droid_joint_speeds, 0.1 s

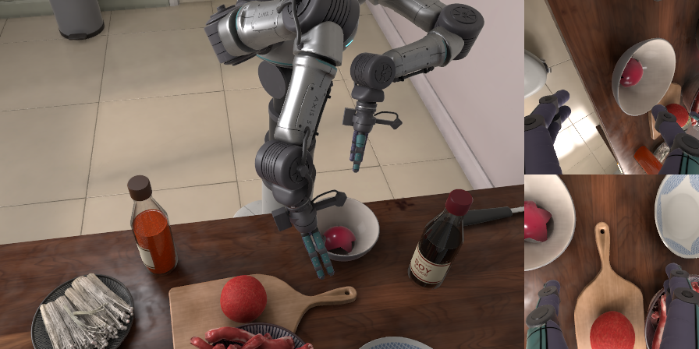R joints 127 -4 -43 103 -98 48 122, 374 -320 137, 37 9 -92, 82 -50 28, 83, tips 0 -50 96, 8 49 97, -8 49 97. L joints 81 7 89 111 56 71 53, 279 -108 118, 29 -43 -86, 49 -70 52, 69, tips 0 40 96, 8 -40 97, -8 -40 97. Torso joints 335. Camera 637 -669 783, -50 45 -74, 67 74 -1

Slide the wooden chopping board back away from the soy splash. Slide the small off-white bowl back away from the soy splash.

[0.21, 0.00, 0.03, 0.21, 0.20, -0.04, -0.29, 0.00, 0.000, 0.000, 0.000, 0.000, 0.000, 0.000, 0.000, 0.000, 0.000, 0.17, 0.22, 0.15, 0.33, 0.21, 0.13, 0.04, 0.00, 0.000, 0.025, 0.001, 0.000, -0.026, 0.001, 0.000, -0.026, 0.001, 0.000]
